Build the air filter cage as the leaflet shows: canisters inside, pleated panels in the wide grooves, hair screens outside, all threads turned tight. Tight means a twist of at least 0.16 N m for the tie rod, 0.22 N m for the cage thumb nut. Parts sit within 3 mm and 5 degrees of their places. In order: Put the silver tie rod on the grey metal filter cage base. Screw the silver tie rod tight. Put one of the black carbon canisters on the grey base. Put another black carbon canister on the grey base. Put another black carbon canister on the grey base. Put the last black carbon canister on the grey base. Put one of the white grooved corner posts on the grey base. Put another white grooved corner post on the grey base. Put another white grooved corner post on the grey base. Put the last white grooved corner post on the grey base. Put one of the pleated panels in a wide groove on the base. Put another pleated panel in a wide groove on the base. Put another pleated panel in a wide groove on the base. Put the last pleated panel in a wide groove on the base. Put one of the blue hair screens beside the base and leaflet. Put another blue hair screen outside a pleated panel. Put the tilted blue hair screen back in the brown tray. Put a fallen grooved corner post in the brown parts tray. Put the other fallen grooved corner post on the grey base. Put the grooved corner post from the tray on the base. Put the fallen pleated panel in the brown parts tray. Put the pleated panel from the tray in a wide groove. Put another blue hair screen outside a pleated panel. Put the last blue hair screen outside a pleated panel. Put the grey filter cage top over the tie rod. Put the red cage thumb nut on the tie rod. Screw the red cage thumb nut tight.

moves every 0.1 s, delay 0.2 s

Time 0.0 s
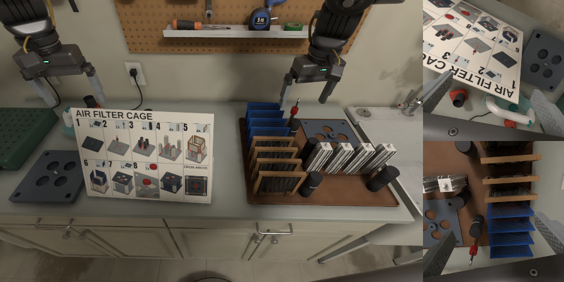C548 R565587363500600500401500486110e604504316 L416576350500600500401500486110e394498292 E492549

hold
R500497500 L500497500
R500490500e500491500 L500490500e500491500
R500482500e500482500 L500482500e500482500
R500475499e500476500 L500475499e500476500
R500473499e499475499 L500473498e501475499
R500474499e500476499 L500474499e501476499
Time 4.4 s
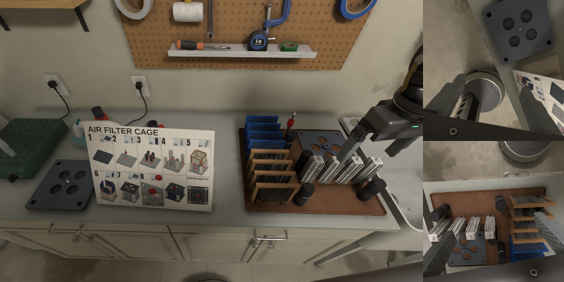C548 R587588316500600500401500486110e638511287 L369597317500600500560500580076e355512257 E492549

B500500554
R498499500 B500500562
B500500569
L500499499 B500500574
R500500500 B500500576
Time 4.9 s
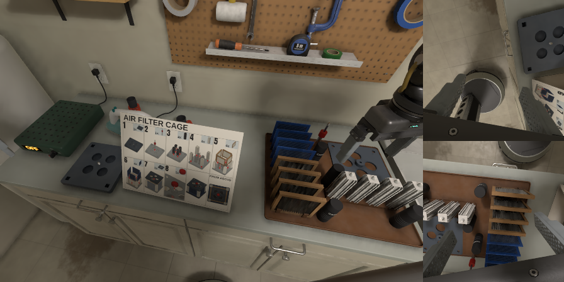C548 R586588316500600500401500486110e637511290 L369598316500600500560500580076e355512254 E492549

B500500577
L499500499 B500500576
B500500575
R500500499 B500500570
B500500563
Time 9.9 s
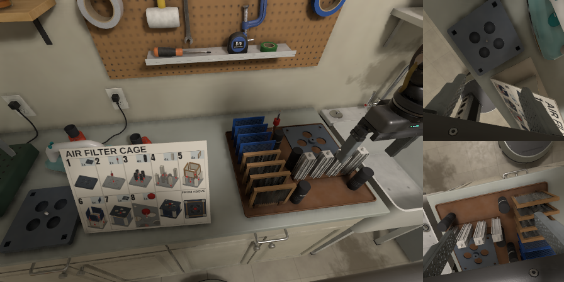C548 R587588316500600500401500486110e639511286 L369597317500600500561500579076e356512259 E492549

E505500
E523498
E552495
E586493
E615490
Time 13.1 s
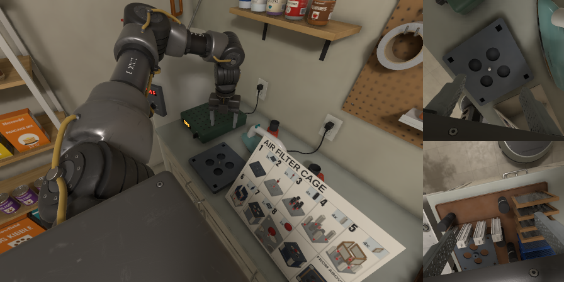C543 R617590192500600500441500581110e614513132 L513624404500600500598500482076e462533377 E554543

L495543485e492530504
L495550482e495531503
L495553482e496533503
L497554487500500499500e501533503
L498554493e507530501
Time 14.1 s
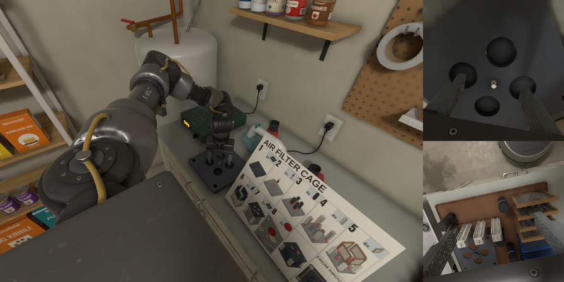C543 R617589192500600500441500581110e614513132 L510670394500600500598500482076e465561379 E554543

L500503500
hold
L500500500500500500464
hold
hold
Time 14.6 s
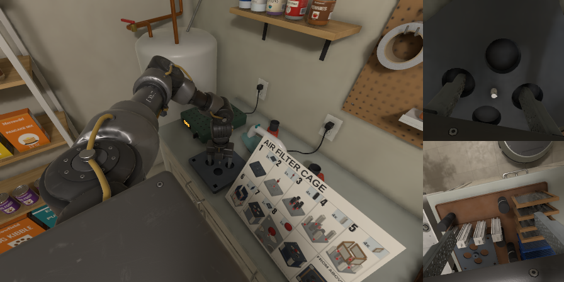C543 R617589192500600500441500581110e614513132 L510673394501600500598500482071e466562379 E554543

hold
hold
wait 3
L499488500
L499475500
L501455500
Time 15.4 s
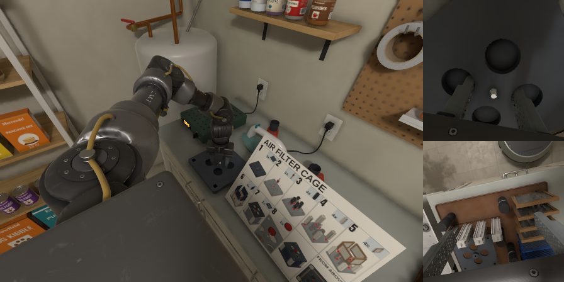C543 R617589192500600500441500581110e614513131 L509673393500600500598500482052e465562379 E554543

L503439499
L503424497
L503423498
L503427499e486467497
L502432500500499499500e490470496
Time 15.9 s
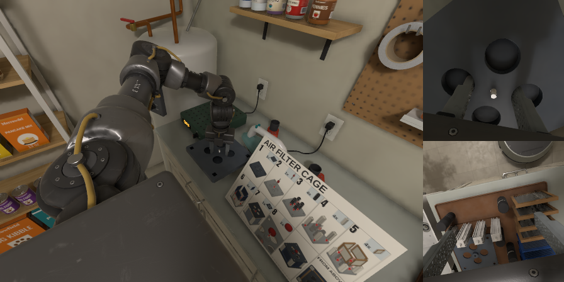C543 R617589192500600500441500581110e614513131 L509646393500600500598500482052e457550378 E554543

L500438500e491474496
L495447500e491475495
L489462499501500500500e489483496
L485477500e485491496
L489487499e491498498
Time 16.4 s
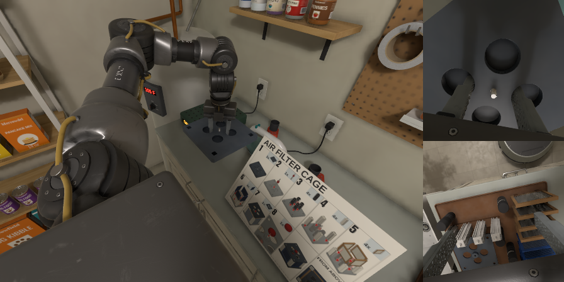C543 R617589192500600500441500581110e614513131 L507622394500600500599500483052e451538376 E554543

Le496499499
hold
hold
hold
hold
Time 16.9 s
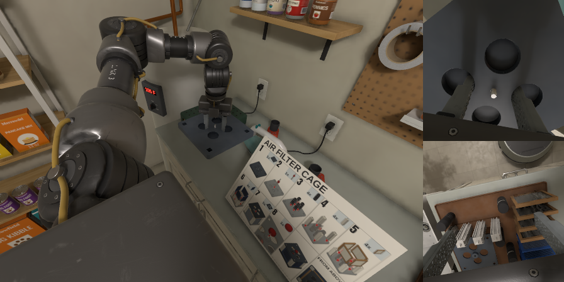C543 R617589192500600500441500581110e614513130 L504621394500600500599500483052e449538375 E554543

hold
L499491497
L500490496
hold
L500491496
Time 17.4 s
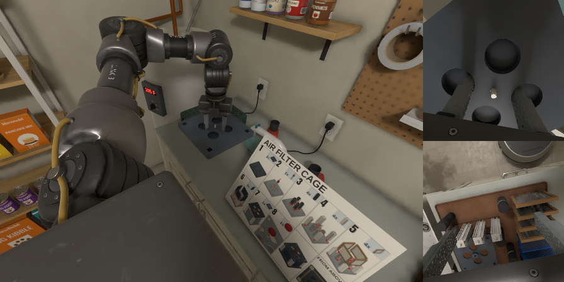C543 R617589192500600500441500581110e614513131 L504620394500600500599500483052e449538375 E554543

hold
hold
hold
L500503498e501500500
L500514498e502504501
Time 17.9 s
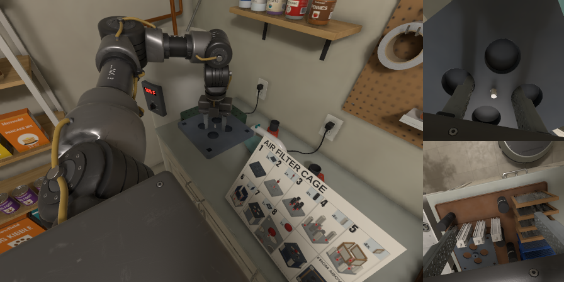C543 R617589192500600500441500581110e614513131 L504620393500600500599500483052e448538375 E554543

L500529498e505510502
L500539498e507515503
L499546497e508519504
L500548497e508524504
Re500500500 L500549498e512528503
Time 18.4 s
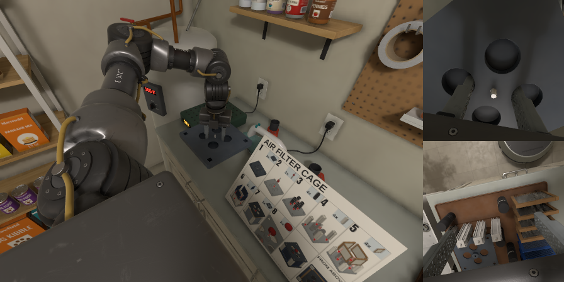C543 R617589192500600500441500581110e614513131 L504639393500600500599500483052e451545377 E554543

L499548497e513524503
L500542497e512522501
L499535497e509522500
L499524497
L499512498
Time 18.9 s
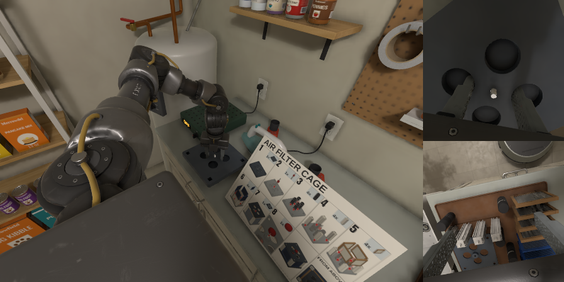C543 R617589192500600500441500581110e614512131 L504666393500600500599500483052e458559378 E554543

L500502498
hold
hold
L500492498
L500494498
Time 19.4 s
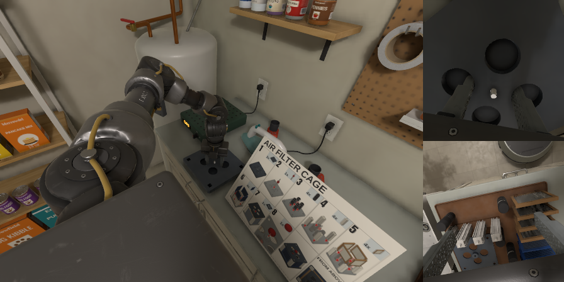C543 R617590192500600500441500581110e614513131 L504672393500600500599500483052e459562378 E554543

L500496498
L500497498
L500497498
L500497498
L500492498
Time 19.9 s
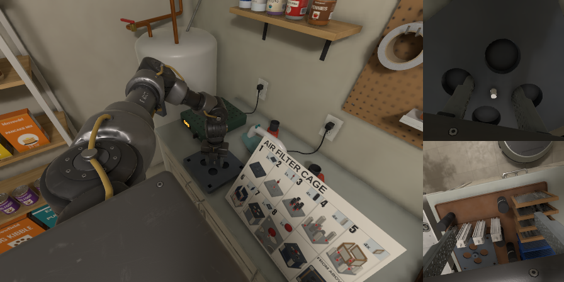C543 R617590192500600500441500581110e614513131 L504673393500600500599500483052e460563378 E554543

hold
hold
hold
hold
hold
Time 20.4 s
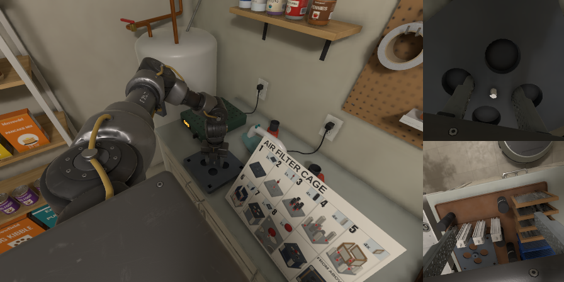C543 R617590192500600500441500581110e614513131 L504673393500600500599500483052e460563378 E554543

L499494498
L500496498
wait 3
L500493499
hold
hold
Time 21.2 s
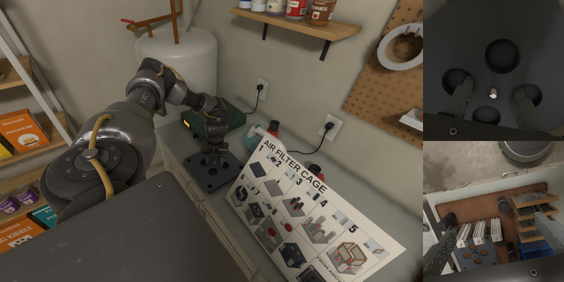C543 R617590192500600500441500581110e615513131 L504673393500600500599500483052e460563378 E554543

hold
L500492498
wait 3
L500498498500500500524
hold
hold
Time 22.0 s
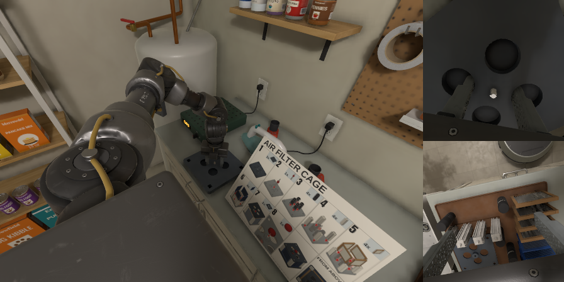C543 R617590192500600500441500581110e615513131 L504673393500600500599500483052e460564378 E554543

hold
hold
hold
L499499500
L499490500
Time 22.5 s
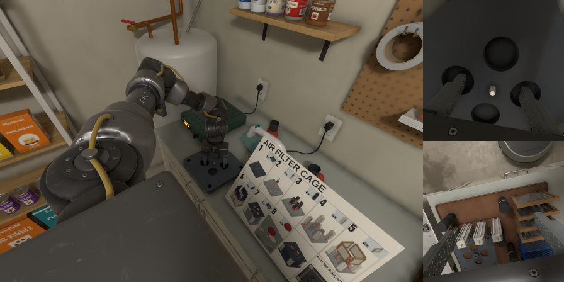C543 R617590192500600500441500581110e614513132 L504673394500600500599500483076e460563378 E554543

L500478500
L500462500
L500449500
L500442500
L500440499
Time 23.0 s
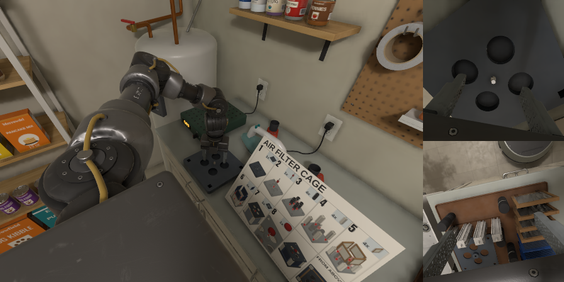C543 R617590192500600500441500581110e614513132 L504659394500600500599500483076e455557379 E554543

L499441499e487474498
L500443500500497500468e492472497
L500449500500489501500e496471497
L500455499499480501500e498471496
L501457499499472501500e500471496
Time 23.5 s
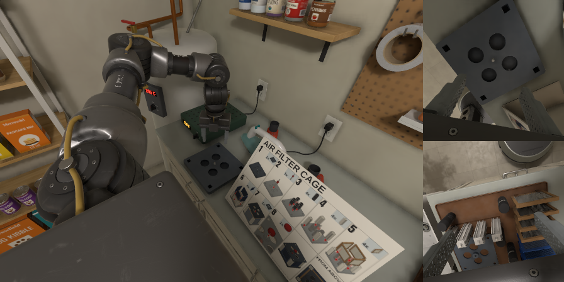C543 R617590192500600500441500581110e615513132 L504630394501600501599500489061e449544377 E554543

L503458500499468501500e503472496
L509460500500466500500e509471496
L516462499500466500500e516471496
L525469498500466501500e525471496
L531476498500466501500e531475496
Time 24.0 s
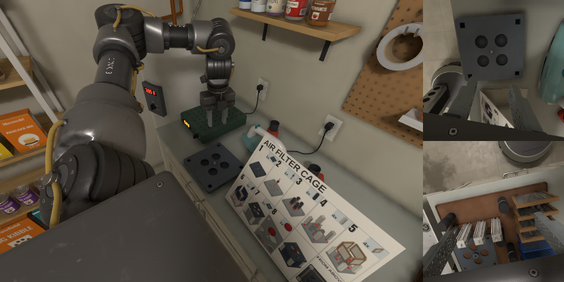C543 R617590192500600500441500581110e615513132 L508609394501600500590499543044e451529375 E554543

L532485498500466500500e531482497
L528492499500468500500
L520498499499474500500
L512500500500482500500
L505500500500491499500
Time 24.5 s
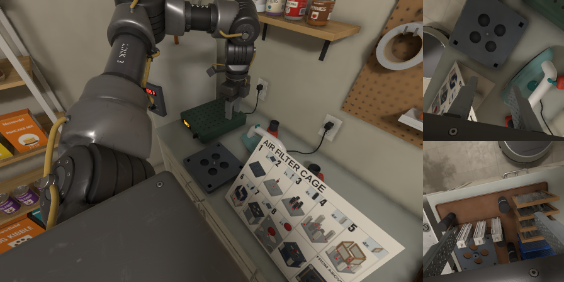C543 R617590192500600500441500581110e614513132 L521602393500600500554500584044e465521374 E554543

hold
L500499499
hold
hold
hold
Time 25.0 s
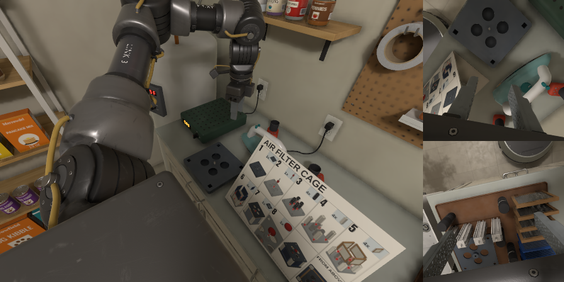C543 R617590192500600500441500581110e615513132 L523602393500600500547500588044e466522374 E554543

L500500501
L500501502
L500502503
L500502502
hold
hold
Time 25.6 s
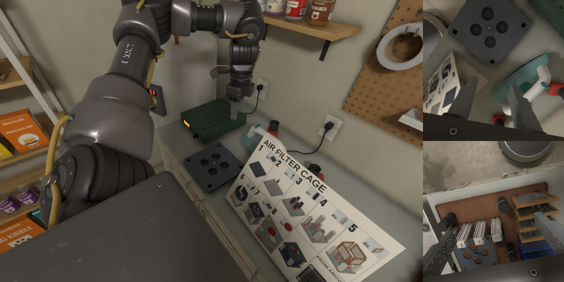C543 R617590192500600500441500581110e614513132 L523602393500600500547500588044e467522374 E554543

hold
B500500498
B500500492
B500500484
B500500475
L502499499 B500500468
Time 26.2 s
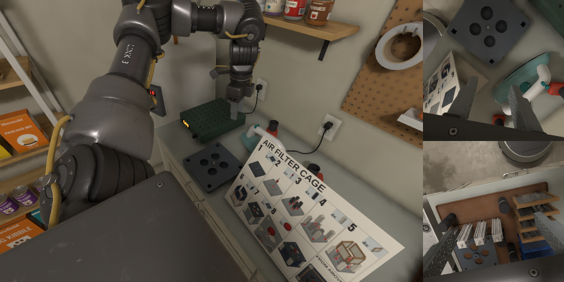C543 R617590192500600500441500581110e614513131 L523603393500600500547500588044e468522374 E554543

R500500498 B500500461
R500500498 B500500454
L500500499 B500500447
B500500441
R500500499 L501500499 B500500436
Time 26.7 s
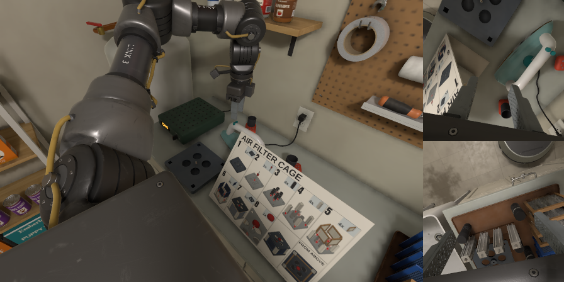C543 R617590192500600500441500581110e612513129 L523602393500600500547500588044e470522374 E554543

B500500431
B500500427
B500500424
B500500420
B500500419
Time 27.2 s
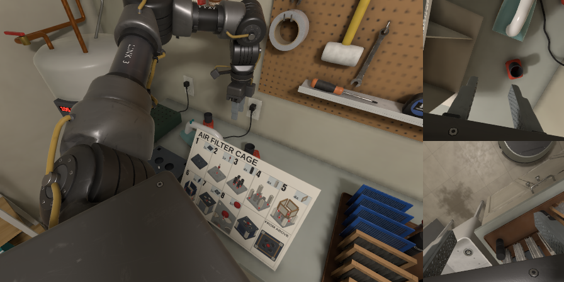C543 R617590192500600500441500581110e611513127 L524603393500600500547500588044e472522375 E554543

B500500418
B500500418
B500500418
B500500419
B500500421
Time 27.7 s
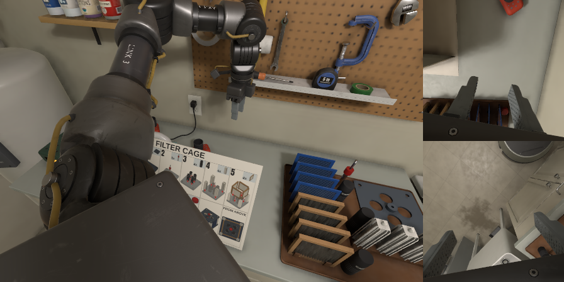C543 R617590192500600500441500581110e611513127 L524603393500600500547500588044e472522375 E554543

B500500425
B500500427
B500500432
B500500437
B500500442
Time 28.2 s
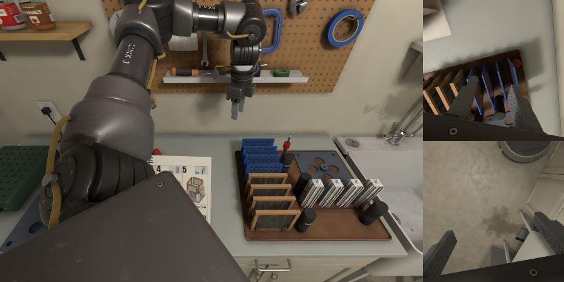C543 R617590192500600500441500581110e612513128 L524602393500600500547500588044e471522375 E554543

B500500449
B500500455
B500500462
L498500501 B500500470
R500500501 B500500478
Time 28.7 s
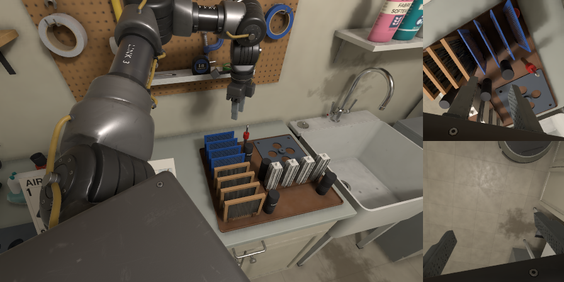C543 R617590192500600500441500581110e613513130 L524602393500600500547500588044e469522375 E554543

B500500485
R499499502 L498500500
hold
hold
R500500500 L500500501
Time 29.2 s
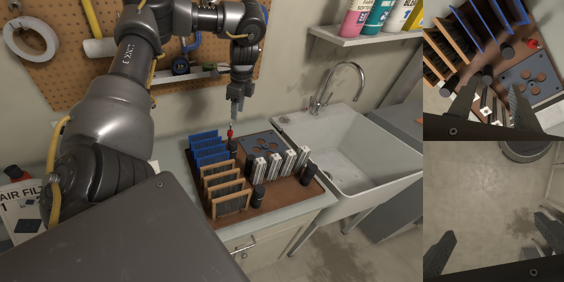C543 R617590192500600500441500581110e614513132 L523602393500600500547500588044e466522374 E554543

hold
hold
hold
hold
hold
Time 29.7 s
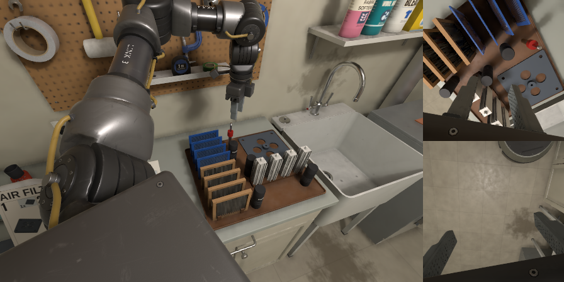C543 R617590192500600500441500581110e614513132 L523602394500600500547500588044e466522374 E554543

L498507508
L497516517500499500500
L496526528500498500500
L495533536500498500500
L494536539500498500500
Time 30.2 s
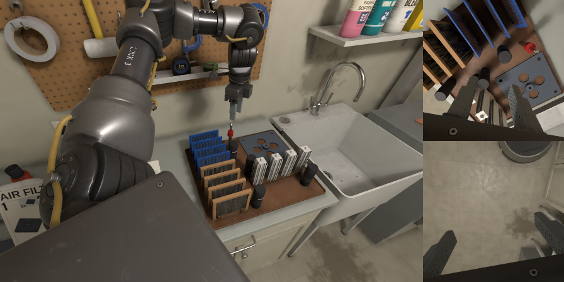C543 R617590192500600500441500581110e615513132 L522608400500600500546500589044e468526375 E554543

L494534537501497500500
L495526529
L497517519501499500500
L499507509
L499502503
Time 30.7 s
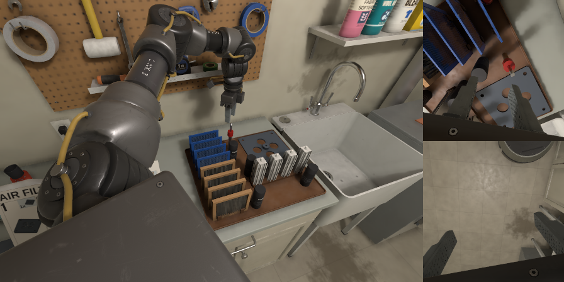C543 R617590192500600500441500581110e614513131 L520623415500600500543500590044e475535377 E554543

hold
L500500500
hold
hold
L503509505
L505521510500499500500
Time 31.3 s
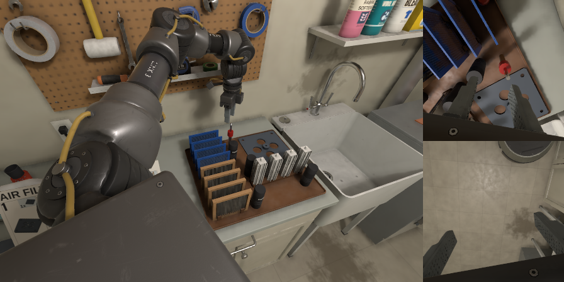C543 R617590192500600500441500581110e614513132 L520624416500600500543500590044e476535377 E554543

L507536513e522530501
L508546515e523542502
L505551510
L501548504
L499536501
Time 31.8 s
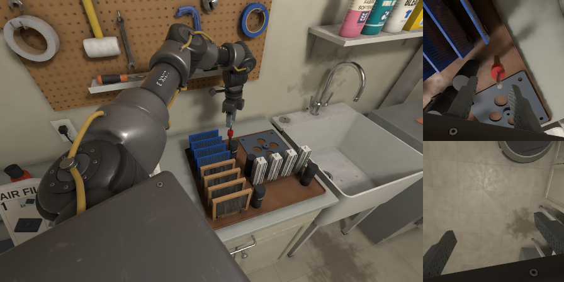C543 R617590192500600500441500581110e614513132 L523639422500600500542500591044e486551377 E554543

L500523500
L501510499
L500503499
hold
L499500501500500500471
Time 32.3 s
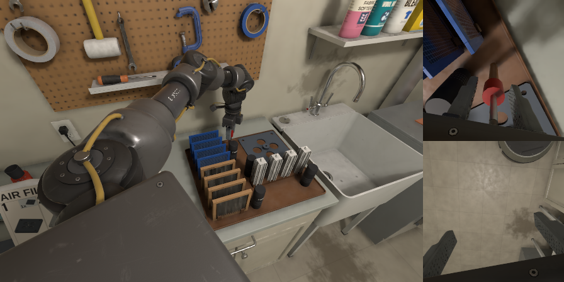C543 R617590192500600500441500581110e615513132 L523653422500600500542500591044e489558377 E554543

hold
L500500500
hold
hold
hold
